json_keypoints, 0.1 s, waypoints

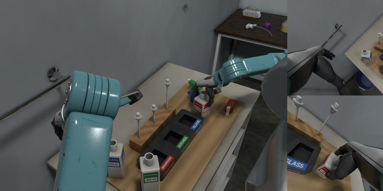R 484 -274 100, 0 0 -100, 98 -20 0, 53, tips 15 11 124, 21 79 126, 4 80 126. L 476 317 358, 0 0 -100, -100 0 0, 96, tips 15 12 123, 21 -106 124, 4 -106 125. Base. Camera 135 484 764, 53 -58 -62, -76 -65 -4
{"right": {"points": [483.2, -274.0, 219.9, 447.8, -266.9, 99.8, 519.6, -281.6, 100.1], "thumb": [15.2, 11.3, 124.2], "index": [21.1, 79.1, 125.7], "middle": [4.2, 80.2, 125.5]}, "left": {"points": [476.2, 317.2, 478.1, 418.2, 317.2, 358.1, 534.2, 317.2, 358.1], "thumb": [15.2, 12.0, 123.1], "index": [21.2, -105.7, 124.2], "middle": [4.1, -106.2, 125.3]}, "base": [0.0, 0.0, 0.000]}

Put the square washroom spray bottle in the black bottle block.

{"right": {"points": [483.0, -274.0, 219.6, 450.7, -267.6, 99.5, 516.2, -280.9, 99.7], "thumb": [15.7, 20.1, 123.8], "index": [21.1, 77.0, 125.7], "middle": [4.2, 77.3, 125.0]}, "left": {"points": [475.9, 316.7, 478.6, 417.9, 316.6, 358.6, 533.9, 316.7, 358.6]}, "base": [-0.3, 0.1, 0.000]}
